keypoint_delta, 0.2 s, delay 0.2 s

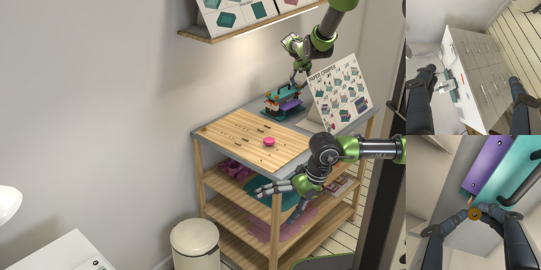R 451 863 1844, -5 100 2, -97 -5 22, 16, tips 0 -17 144, 12 15 146, -12 17 146. L 170 798 868, -76 65 -1, 65 76 1, 126, tips 0 75 145, 12 -74 147, -12 -74 147. Base. Camera 996, -3 52 85, 100 6 0

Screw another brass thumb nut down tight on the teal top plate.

R496498499482500497534502518t500509496i500494498m500494499 L500500501i500500500m500500500 B500500500
